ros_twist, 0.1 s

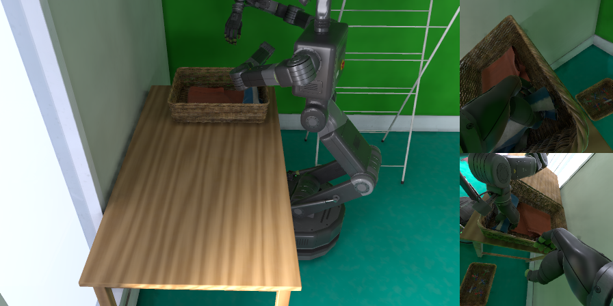R 515 -294 242, 0 -8 -100, -3 100 -8, 55, tips 15 12 125, 21 82 126, 4 82 126, -13 82 122, -27 84 109. L 388 -179 56, -10 -12 -99, -92 -36 14, 26, tips 15 -26 125, 21 -67 125, 4 -68 125, -12 -68 121, -28 -70 109. Base. Camera -276 1598 1080, 32 -72 -62, -92 -40 0

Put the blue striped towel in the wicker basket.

right_twist: {linear: {x: 0.000, y: 0.000, z: 0.000}, angular: {x: 0.00, y: 0.00, z: 0.00}}
right_gripper: {position: 0.055}
right_thumb: {thumb_x: 0.000, thumb_y: 0.000, thumb_z: 0.000}
right_index: {index_x: 0.000, index_y: 0.000, index_z: 0.000}
right_middle: {middle_x: 0.000, middle_y: 0.000, middle_z: 0.000}
right_ring: {ring_x: 0.000, ring_y: 0.000, ring_z: 0.000}
right_little: {little_x: 0.000, little_y: 0.000, little_z: 0.000}
left_twist: {linear: {x: -0.005, y: 0.002, z: -0.017}, angular: {x: 0.00, y: 0.01, z: -0.04}}
left_gripper: {position: 0.011}
left_thumb: {thumb_x: 0.000, thumb_y: 0.000, thumb_z: 0.000}
left_index: {index_x: 0.000, index_y: 0.000, index_z: 0.000}
left_middle: {middle_x: -0.011, middle_y: -0.002, middle_z: -0.010}
left_ring: {ring_x: 0.000, ring_y: 0.000, ring_z: 0.000}
left_little: {little_x: 0.000, little_y: 0.000, little_z: 0.000}
cmd_vel: {linear: {x: 0.000, y: 0.000}, angular: {z: 0.00}}
